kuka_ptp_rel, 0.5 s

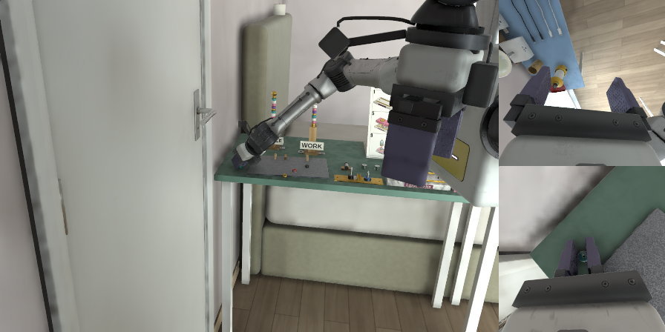R joints 71 80 -111 88 24 -44 -74, 451 -679 24, 45 -54 -71, -77 -64 0, 17. L joints 10 116 11 118 -59 93 -10, 342 432 451, 6 0 -100, -63 -77 -4, 94. Torso joints 542. Camera 544 833 598, -8 -93 -36, -100 8 2

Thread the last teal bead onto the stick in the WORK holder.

R: PTP_REL {A1 4.32, A2 12.78, A3 5.01, A4 10.20, A5 6.60, A6 -7.09, A7 -9.05}
R: GRIP(0.4)
L: PTP_REL {A1 -0.01, A2 0.02, A3 0.02, A4 -0.05, A5 0.01, A6 0.02, A7 -0.03}
